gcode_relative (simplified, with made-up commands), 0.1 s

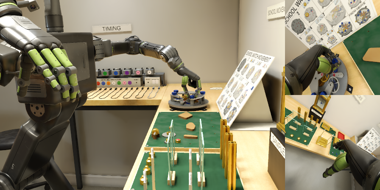R 349 -456 255, 0 0 -100, 100 0 0, 96, tips 15 -12 123, 21 106 124, 4 106 125, -13 107 122, -28 104 102. L 451 386 64, 0 1 -100, -97 -23 0, 12, tips 25 -33 124, 24 -64 126, 5 -56 123, -10 -41 57, -22 -41 51. Base. Camera 683 -835 344, -36 91 -21, 93 35 -5

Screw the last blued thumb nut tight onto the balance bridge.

T2 G91 G1 X0.1 Y0.1 Z1.0 A0.0 B0.0 C0.0 S13.8
T2 M100 (thumb) 2.0 5.1 1.1
T2 M100 (index) 0.2 -4.3 1.0
T2 M100 (middle) 0.0 -2.5 0.5
